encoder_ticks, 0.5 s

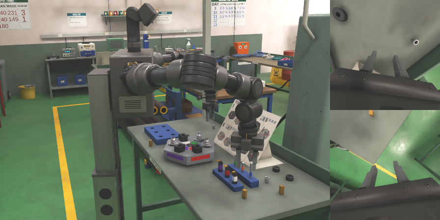R joints 115 58 -130 106 -68 7 -112, 470 -450 233, 0 0 -100, 92 -38 0, 44. L joints 92 58 -123 83 -58 5 -109, 490 520 109, 0 -1 -100, 71 70 -1, 44. Torso joints 899. Base. Camera 166 -1514 751, 1 96 -27, 100 -2 -2
3353,2704,567,3255,1271,2130,769,44,3091,2709,646,2997,1384,2102,805,44,899,0,0,2048

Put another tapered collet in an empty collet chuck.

3353,2705,567,3254,1271,2131,769,44,2998,2616,597,2608,1449,2305,588,44,899,0,0,2048
